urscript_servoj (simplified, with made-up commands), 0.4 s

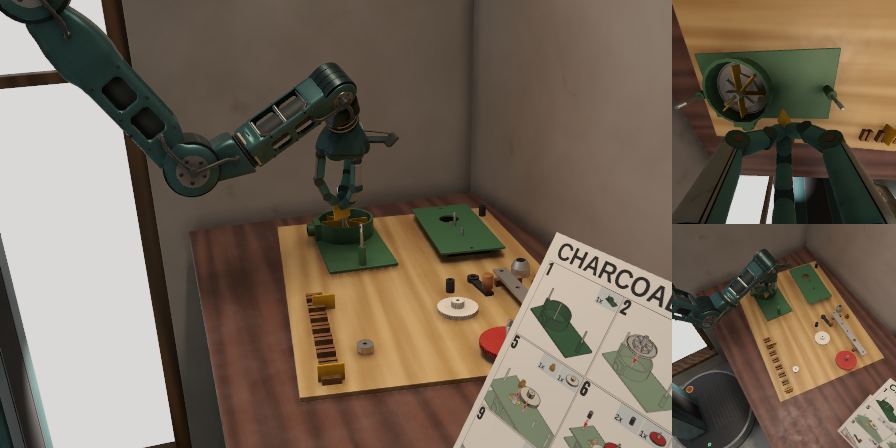R joints -2 26 93 36 -94 141, 530 97 123, -8 10 -99, -58 -82 -3, 0, tips 0 -7 151, 9 5 152, -5 3 151. Torso joints 757. Base. Camera 241 -1107 562, 21 91 -37, 97 -25 -5
servoj([-0.0405, 0.4621, 1.6256, 0.6284, -1.6476, 2.4624])
rq_move(255)
set_thumb([0.000, -0.007, 0.151])
set_index([0.009, 0.005, 0.152])
set_middle([-0.005, 0.003, 0.151])
set_torso([0.757])
set_base([0.000, 0.000, 0.0000])

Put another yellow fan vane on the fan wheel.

servoj([-0.1589, 0.6616, 1.2914, 0.7176, -1.5647, 2.3504])
rq_move(243)
set_thumb([0.000, 0.007, 0.144])
set_index([-0.012, -0.007, 0.139])
set_middle([0.012, -0.008, 0.138])
set_base([0.000, 0.000, 0.0003])
